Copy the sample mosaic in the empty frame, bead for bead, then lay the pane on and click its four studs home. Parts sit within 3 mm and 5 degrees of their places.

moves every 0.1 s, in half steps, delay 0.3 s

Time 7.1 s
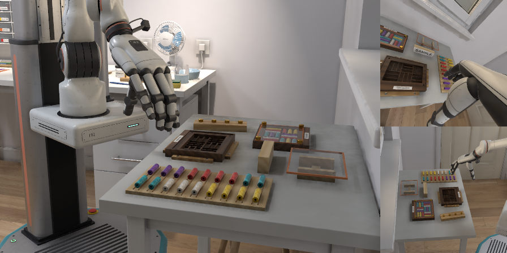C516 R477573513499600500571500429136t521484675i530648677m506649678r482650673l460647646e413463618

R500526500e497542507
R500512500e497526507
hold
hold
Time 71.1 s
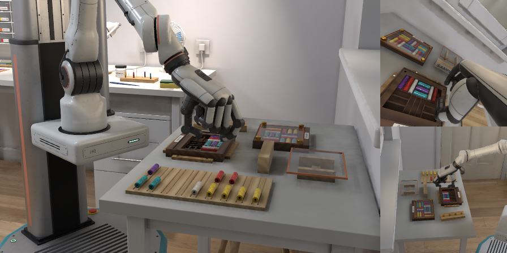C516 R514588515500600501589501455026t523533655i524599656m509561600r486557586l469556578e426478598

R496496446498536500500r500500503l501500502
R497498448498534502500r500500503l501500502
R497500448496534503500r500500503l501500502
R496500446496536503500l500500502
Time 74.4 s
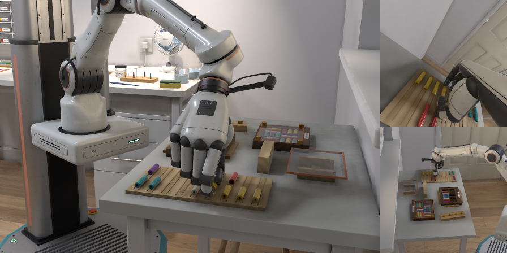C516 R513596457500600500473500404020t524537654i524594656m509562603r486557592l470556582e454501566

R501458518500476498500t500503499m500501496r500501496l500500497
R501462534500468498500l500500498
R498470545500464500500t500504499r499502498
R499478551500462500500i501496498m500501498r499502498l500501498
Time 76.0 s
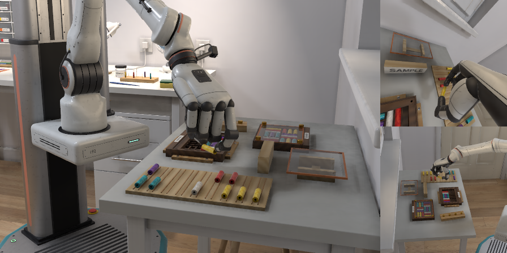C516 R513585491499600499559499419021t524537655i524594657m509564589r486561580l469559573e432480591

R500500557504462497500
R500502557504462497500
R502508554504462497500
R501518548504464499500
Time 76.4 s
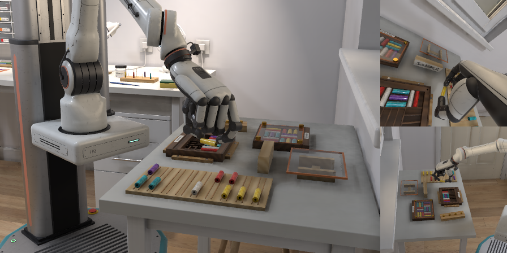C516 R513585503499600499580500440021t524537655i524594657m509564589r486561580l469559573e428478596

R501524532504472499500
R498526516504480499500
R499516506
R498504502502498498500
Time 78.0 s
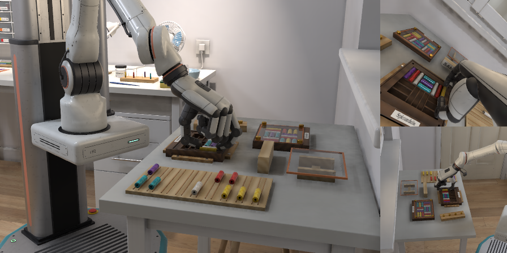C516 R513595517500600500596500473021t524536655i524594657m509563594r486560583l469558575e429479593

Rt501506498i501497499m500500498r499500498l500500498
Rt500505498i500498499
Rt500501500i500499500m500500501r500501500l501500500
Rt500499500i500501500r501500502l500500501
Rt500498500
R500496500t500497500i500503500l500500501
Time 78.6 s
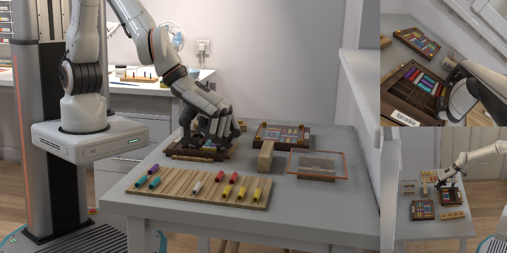C516 R513595517500600500596500473021t524536655i524594656m509563593r485559583l469558575e429479593

R498484500500506500500t499497500i499504500
R495470497500514500500i499505500m500499503r500499502l501500502
R488464484500524500500m500499507r499499503l501498504
R479466469500534500500t500501500m500499508r499501504l501498504
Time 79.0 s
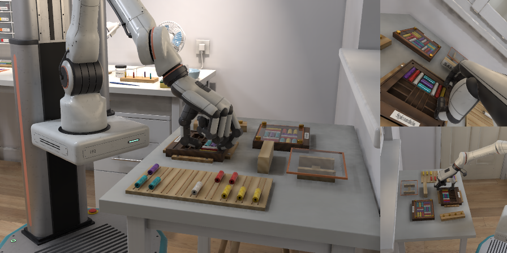C516 R514595517500600500596500473024t524534655i524596656m509563594r487559585l469558576e429479593

R474472459500538502500m500500507r499501504l500498505
R471482456500538502500r500500503
R471490452498538500500r500500502
R469494452498538500500m500500501r500499502l501500502
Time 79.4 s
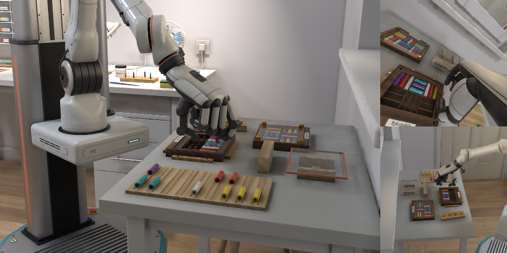C516 R511588512500600501588500453026t523533655i523600656m509561602r486559588l470556580e426478598

R469496454498538502500r500499502
R469498452498538502500
R471500452498536502500r500499501
R469500452498538502500r500499501
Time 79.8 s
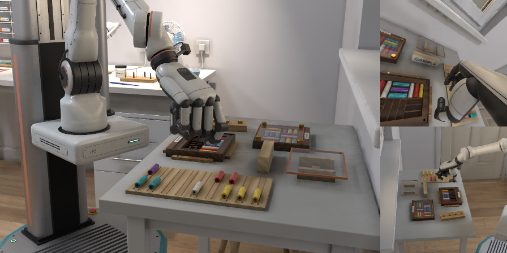C516 R504586501501600501571500429026t523534655i523600656m509562605r486559592l470555584e425478598

R469500452498538502500r500499501
R469500452496538503500
R469498452496538503500
R469500454498538502500
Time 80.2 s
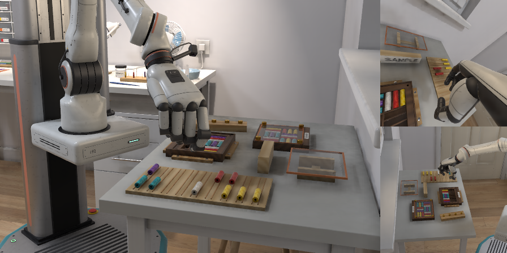C516 R498586490501600502548501412026t523534655i523600656m509562605r486557593l470555585e426478596

R469502452499538504500
R469506452499538504500
R471508454498538502500
R471514456498538502500
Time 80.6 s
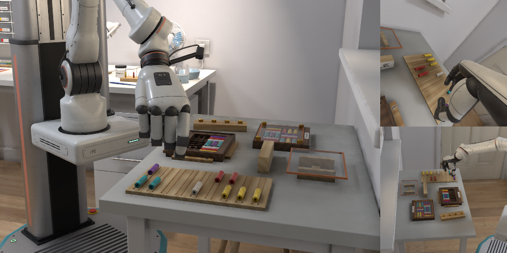C516 R492586480501600501521501402026t523534655i523600656m509562605r486557594l470555585e429480591

R474524459498540502500
R477534467498538502500
R485538480498526502500
R493534493498516502500
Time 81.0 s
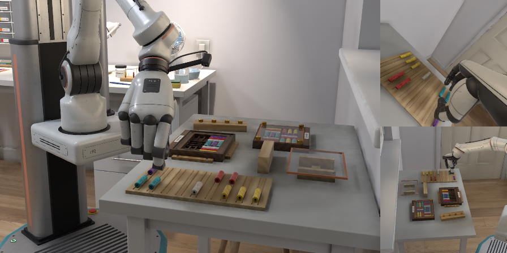C516 R486588469501600501491501400026t523534655i523600656m509562605r486557594l470555585e433483584

R498522500
hold
hold
hold
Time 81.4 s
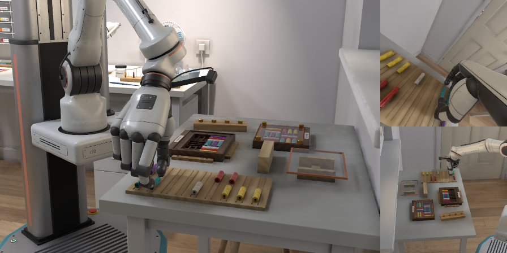C516 R484596465501600501473501404026t523534655i523600656m509562605r486557594l470555585e437487578

R498498502t500504499i500498500
R497498505t501506499i501495500
R496498503500502500500t501506500
Ri501495500
R500498502t500499500i500499500
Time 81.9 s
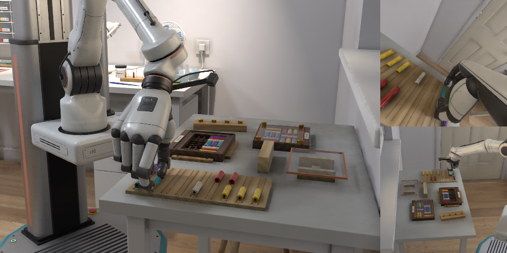C516 R484596465500600500473500404025t523534655i523599656m509562605r486557594l470555585e437487577

Rt500502499i500497499m500500498r500500498l500501498
Rt500504498i500495498m500499495r500500496l501500496
R498494502t500502499i500498499r500500496l501500496
R501476504t501505499i501496499m500500495r500500496l501501496
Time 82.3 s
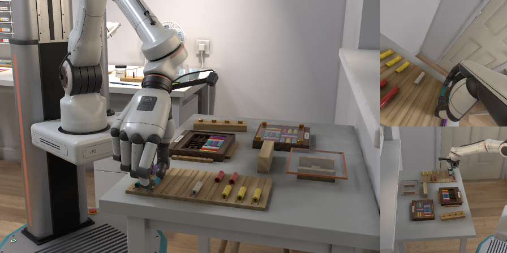C516 R483596465500600500473500404020t524538655i524596657m509562605r486557594l470555585e437487577

R504456514t501505498i501495498m500500495r500500496l501501496
R514450544t501506498i501494498r500501496
R527458577m500500496r500501496l500501497
R536474594t500506498m500500496r500501496l500501497
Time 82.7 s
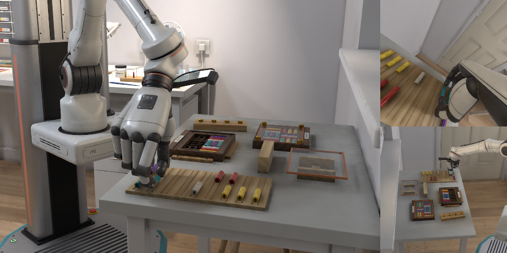C516 R484594466500600500473500404019t524537655i524595656m509561600r486557589l470556580e437486578

R538488600m500500496r500501496l500501497
R538498598m500501497r499501497l500501497
R538500600
R536500600m500502498r499502498l500501498
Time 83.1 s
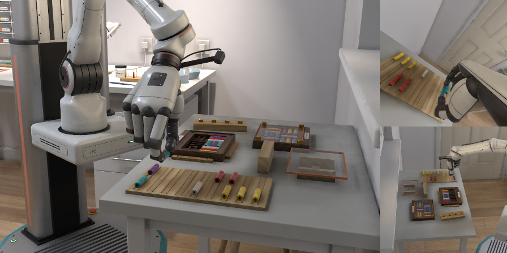C516 R489586480501600499473499404019t524538655i524595656m509561594r486558584l470557576e434481589

R537500602
R537500602504498501500
R537500602m500501499r500502499
R538500600
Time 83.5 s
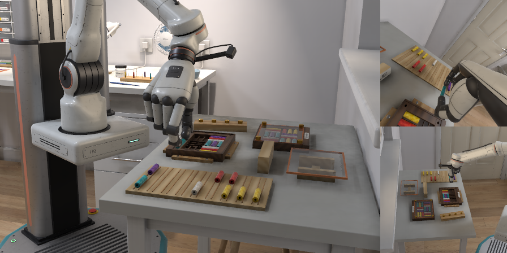C516 R497585502500600499473499404020t524538655i524595656m509563591r486559581l469559573e431478599

R538502600
R536506600
R536512594
R526526567
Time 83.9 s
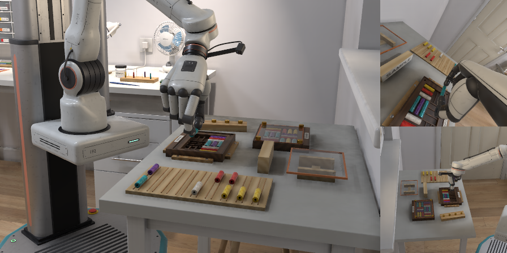C516 R505585524500600499473499404021t524538655i524595656m509564589r486561580l469559572e429477606

R513536536
R504524514
R500506502
hold
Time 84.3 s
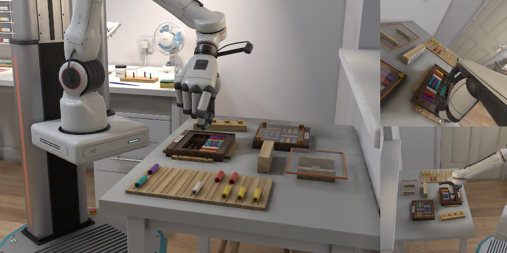C516 R512588543500600499473499404021t524538655i524595656m509564589r486561579l469559572e430477609

hold
R496510499
R494520499
R496518501
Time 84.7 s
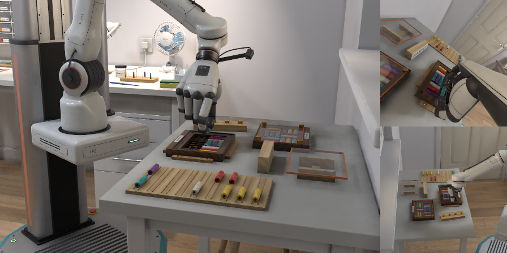C516 R513591545500600500473500404021t524538655i524595656m509564589r486561579l469559572e432477608

R499508504
R499504504
R498504500
R498504498
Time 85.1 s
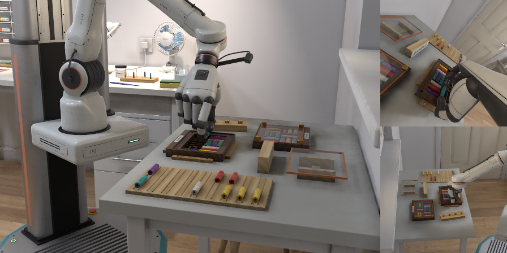C516 R513594545500600501473500404021t524538655i524595656m509564589r486561579l469559572e433478608

hold
hold
R498500502t500505499i501495499
Rt500502500i500498500
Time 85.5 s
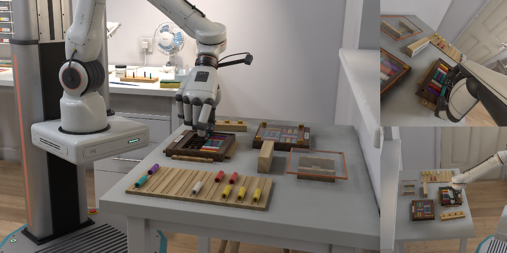C516 R513595545500600501473500404021t524538655i524595656m509564589r486561579l469559572e433478608

Rt500499500i500501500
R498496500t500498500
R499478494t500497500i500502499
R500460484t499496500i499503500m500499502r500499501l500499501
